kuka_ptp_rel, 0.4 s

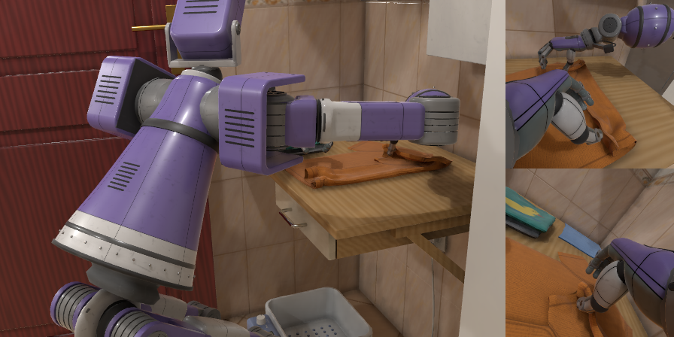R joints 122 54 -96 85 119 -22 -34, 677 -176 826, 30 29 -91, 67 62 42, 45, tips 15 17 125, 21 77 125, 4 77 125, -12 77 122. L joints 97 35 -60 114 80 -56 43, 457 -74 861, -38 -52 -76, -78 63 -5, 45, tips 15 -17 124, 21 -77 125, 4 -76 125, -12 -77 122. Torso joints 260. Base. Camera -684 -755 1268, 74 58 -33, 61 -79 -5

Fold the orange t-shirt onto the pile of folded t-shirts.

R: PTP_REL {A1 -0.29, A2 -4.93, A3 -0.81, A4 -5.26, A5 2.48, A6 0.60, A7 -2.06}
R: GRIP(45.4)
L: PTP_REL {A1 -0.24, A2 0.00, A3 -0.12, A4 -0.13, A5 -0.07, A6 0.17, A7 -0.20}
SET_torso({t1 1.8})
